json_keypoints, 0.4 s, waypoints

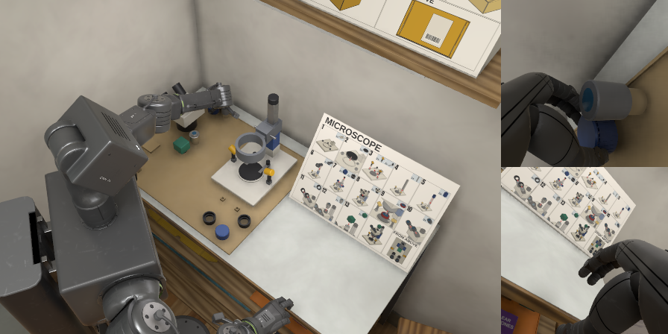R 371 -127 77, 39 15 -91, 85 31 42, 55, tips 13 6 104, 20 73 105, 5 73 106, -8 34 55, -18 32 50. L 456 694 31, -38 32 -87, -64 -77 0, 33, tips 13 -15 104, 19 -61 105, 5 -61 105, -8 -34 50, -18 -33 46. Base. Camera 149 -554 1278, 21 59 -78, 94 -34 0
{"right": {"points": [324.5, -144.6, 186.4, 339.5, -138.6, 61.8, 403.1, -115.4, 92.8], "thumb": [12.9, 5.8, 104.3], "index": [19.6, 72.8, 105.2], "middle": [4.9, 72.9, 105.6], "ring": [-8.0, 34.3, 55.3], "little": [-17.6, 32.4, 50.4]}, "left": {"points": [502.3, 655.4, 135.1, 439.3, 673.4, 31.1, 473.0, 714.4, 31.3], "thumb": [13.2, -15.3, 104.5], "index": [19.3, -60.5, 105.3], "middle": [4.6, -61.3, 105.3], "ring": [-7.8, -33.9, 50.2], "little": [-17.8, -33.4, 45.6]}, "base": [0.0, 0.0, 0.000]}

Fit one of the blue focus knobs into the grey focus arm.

{"right": {"points": [324.2, -144.5, 186.4, 339.3, -138.5, 61.8, 403.0, -115.3, 92.9], "thumb": [13.0, 5.5, 104.2], "index": [19.5, 72.6, 105.2], "middle": [4.9, 72.8, 105.6], "little": [-17.9, 32.9, 49.9]}, "left": {"points": [501.9, 655.7, 159.1, 443.5, 679.2, 55.2, 467.9, 708.9, 55.3], "thumb": [15.2, -45.3, 94.5], "index": [17.9, -45.0, 101.3], "middle": [4.4, -46.0, 100.2], "ring": [-8.8, -33.9, 48.1], "little": [-17.5, -33.8, 44.4]}, "base": [0.1, 0.0, 0.000]}
